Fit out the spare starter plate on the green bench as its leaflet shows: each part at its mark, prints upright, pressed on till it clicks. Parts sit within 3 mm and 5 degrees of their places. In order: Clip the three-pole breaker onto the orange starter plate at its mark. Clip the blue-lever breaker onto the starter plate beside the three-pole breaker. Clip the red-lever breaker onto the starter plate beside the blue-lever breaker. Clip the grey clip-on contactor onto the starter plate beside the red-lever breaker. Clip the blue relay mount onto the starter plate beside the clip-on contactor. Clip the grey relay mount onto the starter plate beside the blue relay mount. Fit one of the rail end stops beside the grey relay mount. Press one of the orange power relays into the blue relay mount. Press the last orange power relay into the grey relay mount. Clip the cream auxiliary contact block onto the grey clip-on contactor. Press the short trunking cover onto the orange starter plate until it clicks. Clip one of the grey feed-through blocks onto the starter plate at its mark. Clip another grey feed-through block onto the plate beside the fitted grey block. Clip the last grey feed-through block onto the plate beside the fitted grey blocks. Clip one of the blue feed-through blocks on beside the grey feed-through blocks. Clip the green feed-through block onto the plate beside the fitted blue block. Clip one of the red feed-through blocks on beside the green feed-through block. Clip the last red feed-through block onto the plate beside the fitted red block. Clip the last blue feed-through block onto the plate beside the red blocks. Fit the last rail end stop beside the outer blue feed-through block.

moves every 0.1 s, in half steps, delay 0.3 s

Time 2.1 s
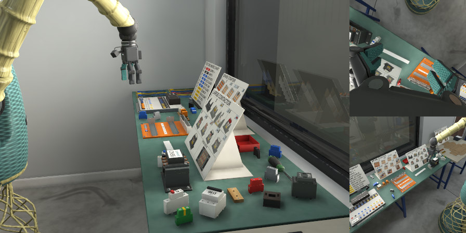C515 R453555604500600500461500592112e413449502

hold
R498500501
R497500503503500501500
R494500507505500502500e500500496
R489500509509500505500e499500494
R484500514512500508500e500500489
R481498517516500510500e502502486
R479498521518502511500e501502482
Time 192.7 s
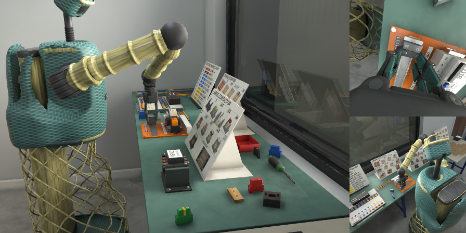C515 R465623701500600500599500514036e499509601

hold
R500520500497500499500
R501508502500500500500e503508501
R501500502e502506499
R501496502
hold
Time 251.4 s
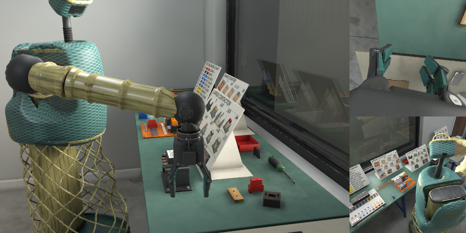C515 R508608452499600501600501496078e396530490

hold
hold
R501498502
hold
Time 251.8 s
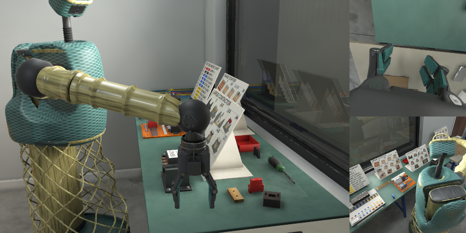C515 R510610448500600500600500496078e400532491

B500500509
B500500526
R506498508 B500500544
R509498511 B500500557
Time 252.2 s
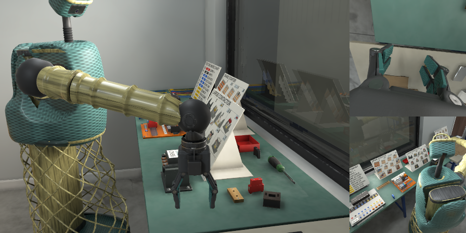C515 R512610449500600500600500497078e401532491

B500500563
R502494510 B500500561
B500500554
B500500541
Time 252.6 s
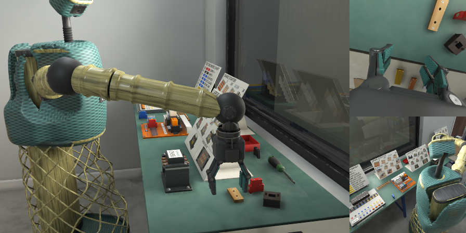C515 R545611476500600500599500513078e429531500

R497500497 B500500524
R494504487
R492506482
hold
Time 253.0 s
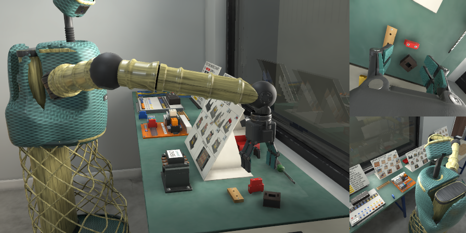C515 R568609503500600499597501525078e450531510

hold
hold
hold
hold
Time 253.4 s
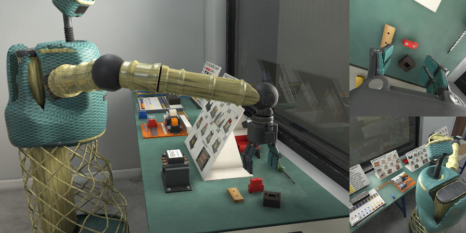C515 R567611500500600500597500525078e449532510

hold
R499502498
hold
R498510495
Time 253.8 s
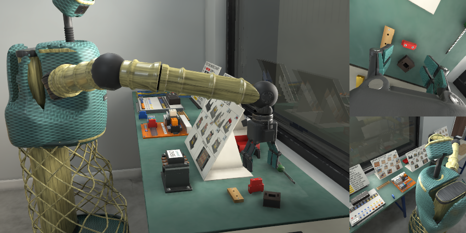C515 R567610502500600499597500525078e449531510

R497518503
R498524510
R499526507500500500500
R500520504
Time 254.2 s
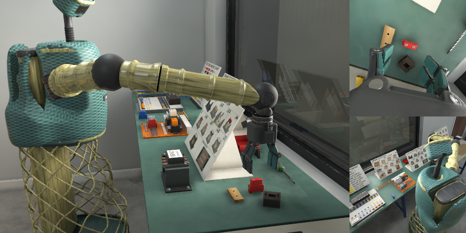C515 R567613501500600500597500525078e449532510

hold
R497502499
hold
hold
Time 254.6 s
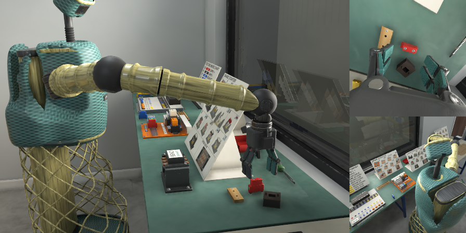C515 R567616502500600500597500525078e450534510

hold
hold
hold
R499498503
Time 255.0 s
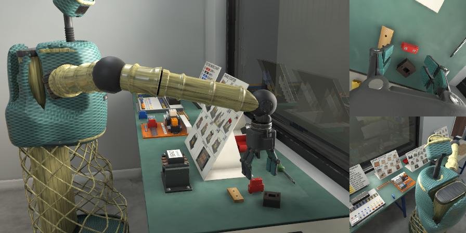C515 R567617502500600500597500525078e449534509

R500496504
hold
hold
hold
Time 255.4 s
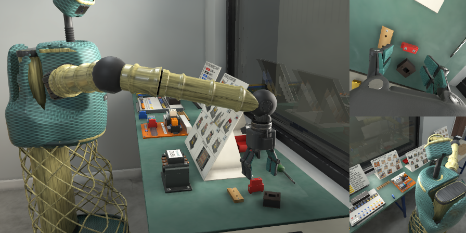C515 R567617502500600500597500525078e449534509

R498510501500500500477
R500522500
R500534500500502500500
R501538502500502500492
R501530502
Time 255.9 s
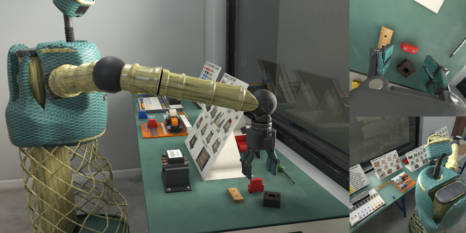C515 R567618502500600500597500525064e450535509

R501518502499500498481
R498508501
R498504501
hold
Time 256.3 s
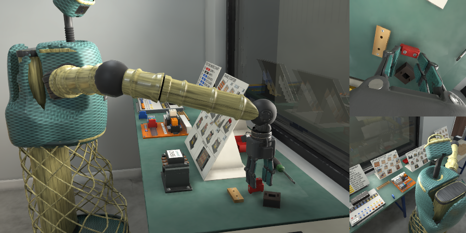C515 R567625502500600500597500524042e451538510

hold
R500492500
R498478501
R491464504
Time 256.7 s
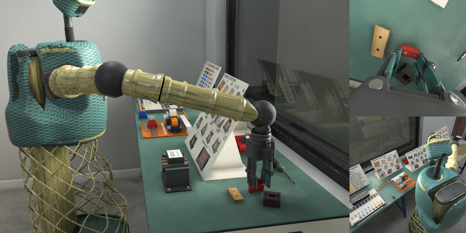C515 R567625502500600500597500524036e451538510

R479458507
R457450513
R434446519501500502500
R418440528
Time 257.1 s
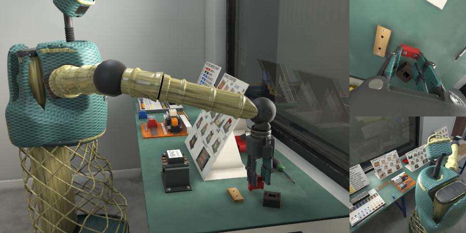C515 R566621502501600500597499524036e447535508

R411440536
R412440542501502502500
R414442548
R417444555501502502500
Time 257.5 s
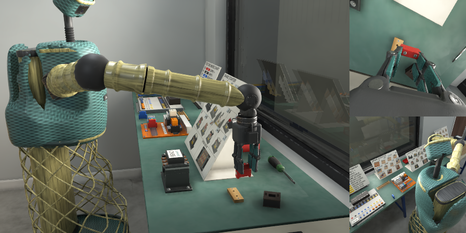C515 R552609506501600500597499524036e430529499

R420446560501504502500
R426448569
R432450577502502504500
R439456584502502504500
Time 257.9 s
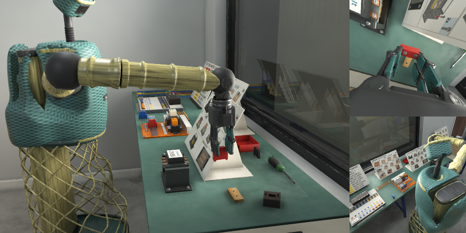C515 R531596519501600499598499522036e414528492

R445462593501504502500
R452466598
R457472603501502502500
R463480607502502504500
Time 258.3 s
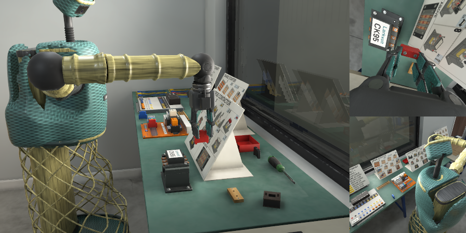C515 R519588534501600500598499520036e407527490

R468486609501504502500e525478513
R471492610
R473496611503502501500
R476502612503504501500
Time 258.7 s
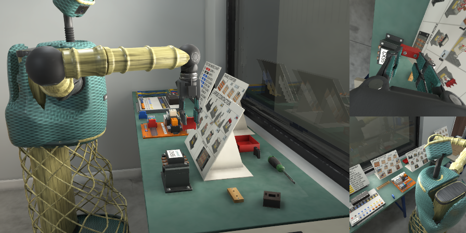C515 R511583555500600499598500518036e410522492

R476504612
R476508612
R476512612501502502500
R475516610
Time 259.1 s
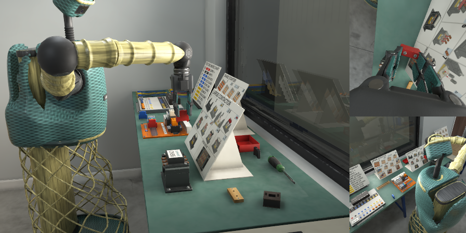C515 R505582579501600499599499516036e419514498

R475518610503502501500e565472547
R473522609
R472524607
R470526608
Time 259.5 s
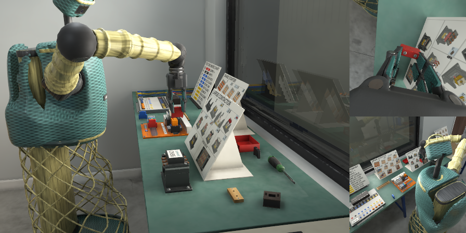C515 R500585602500600499599500515036e432506508

R467528607
R466528605
R464532604
R461534603e573488583
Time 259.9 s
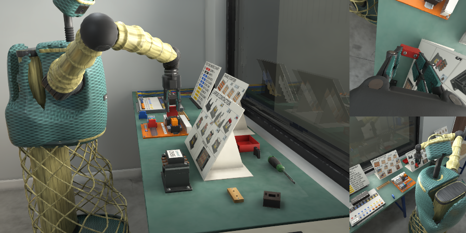C515 R493591628500600499599500514036e447499522

R460536601e570492587
R457538599e567492595
R453540596e565494600
R453542594e562498604
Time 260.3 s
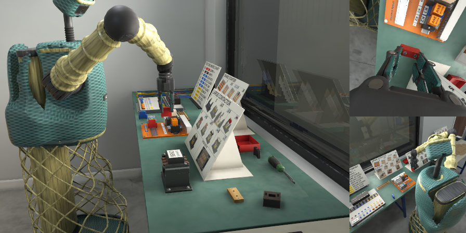C515 R485598649500600500599500514036e463495541

R451546590e559504607
R453550581e552510601
R459550569e546516591
R470542546e533518564
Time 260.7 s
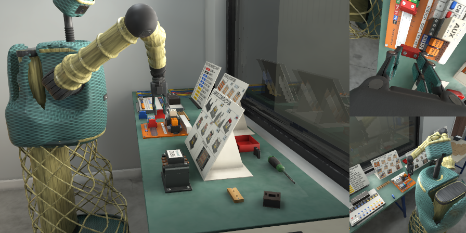C515 R476606667500600500599500514036e476494563

R484530523e520516535
R493518508
hold
hold
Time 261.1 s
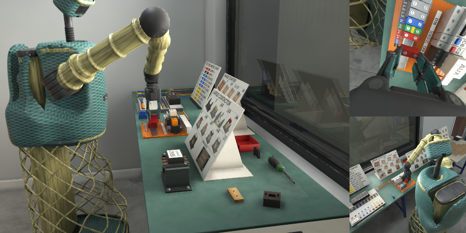C515 R469616679500600500599500514036e483497577

hold
hold
hold
hold
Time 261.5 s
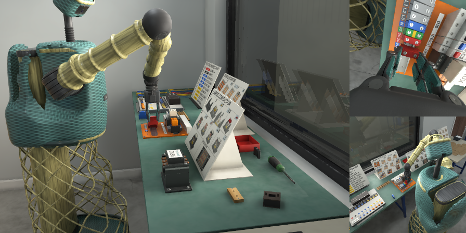C515 R468617679500600500599500514036e484497578

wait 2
R498504505
R497510508
R497514508
R497514508
R498514505
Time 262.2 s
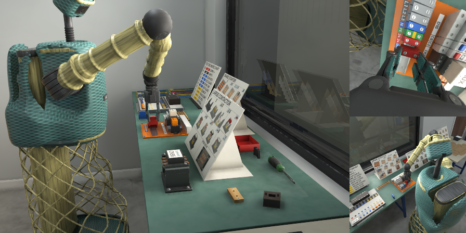C515 R468618680500600500599500514036e484498579

R500514504
R499514503
R501516502
R500520500499500498500
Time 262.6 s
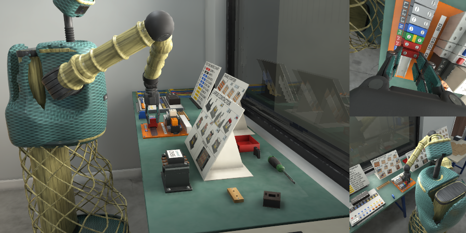C515 R468621681500600500599500514036e486499581

R502524499497502499500
R503528501
R503532501
R503534501
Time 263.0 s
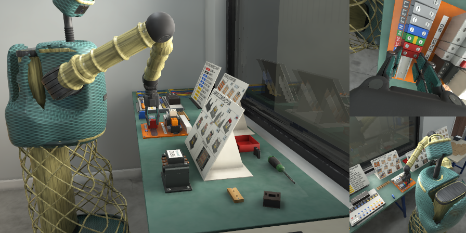C515 R468623682500600501599500514036e487500582

hold
hold
R503520501497500499500
R503508501
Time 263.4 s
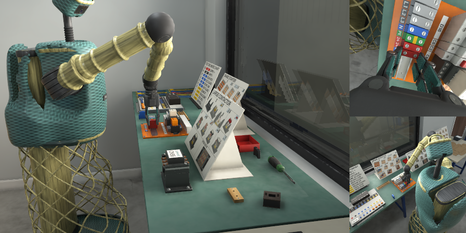C515 R468623682500600501599500514036e487501582

R503500501500502500500
R503496501
hold
hold
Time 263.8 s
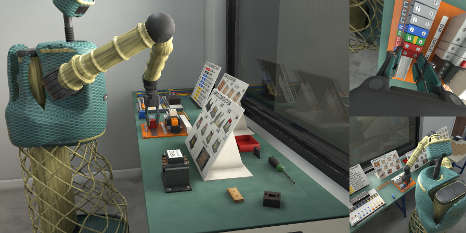C515 R468623682500600502599500514036e486501581

R503494501500500500514
hold
R501496502
hold
hold
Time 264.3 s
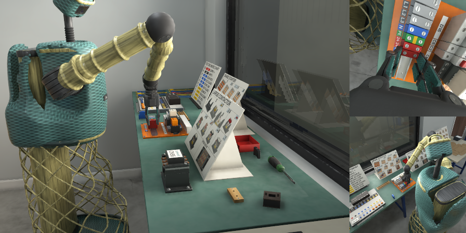C515 R468622682500600502599500514052e486500581

R500500500
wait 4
R500502500
hold
hold
R500500500
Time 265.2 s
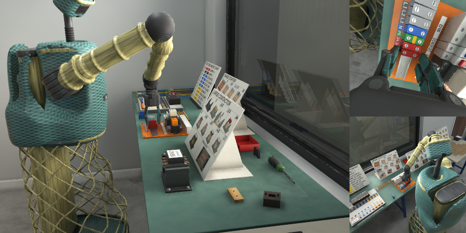C515 R468622682500600502599500514051e486500581

hold
R500498500
R500488500
R498478501
R497470503
R496466511
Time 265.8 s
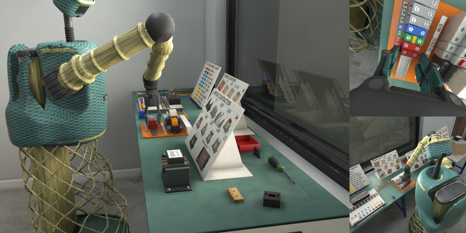C515 R468622682500600501599500514051e486500581

R490468531498502501500
R483474554498502501527
R476478577500502500500
R471480590500504500500
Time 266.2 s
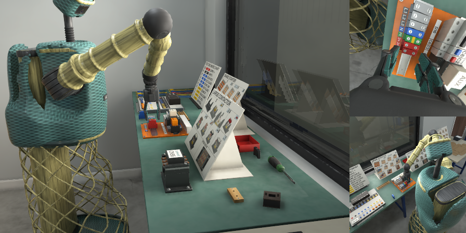C515 R467615684500600501599500514051e484496582

R468484594500506500500
R467490596500506500500
R469498597500506500500
R469508597500506500500
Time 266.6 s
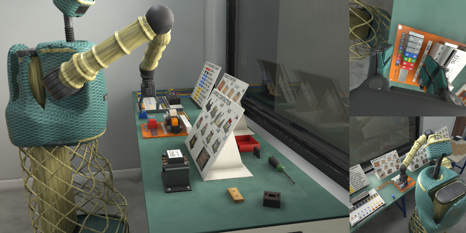C515 R461610703500600500599500511078e486492602

R469512597500506500500
R469514595500506500500
R471516590
R472518579502502499500
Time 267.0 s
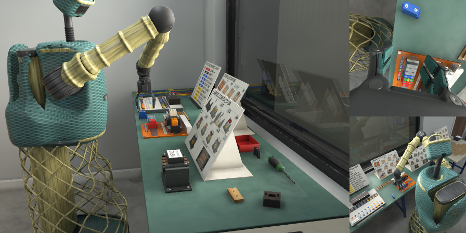C515 R454611724500600499600500506078e486493625

R483518549
R494516520
R500510504
hold
